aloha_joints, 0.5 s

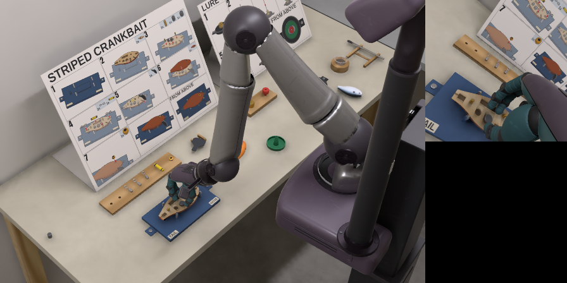R joints -20 45 16 130 49 -42 -17, 414 170 55, 4 2 -100, 99 -10 4, 20, tips 15 30 124, 24 65 126, 7 65 126, -10 40 66, -22 39 59. Torso joints 787. Base. Camera -303 1023 1408, 41 -57 -71, -80 -59 1
[-0.345, 0.785, 0.279, 2.268, 0.860, -0.735, -0.294, 0.21, 0.015, 0.030, 0.124, 0.024, 0.065, 0.126, 0.007, 0.065, 0.126, -0.010, 0.040, 0.066, -0.022, 0.039, 0.059, 0.787, 0.000, 0.000, 0.000]

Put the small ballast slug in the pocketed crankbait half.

[-0.350, 0.741, 0.277, 2.277, 0.895, -0.708, -0.323, 0.20, 0.015, 0.030, 0.124, 0.024, 0.064, 0.126, 0.007, 0.065, 0.126, -0.010, 0.040, 0.066, -0.021, 0.039, 0.060, 0.787, 0.000, 0.000, 0.000]
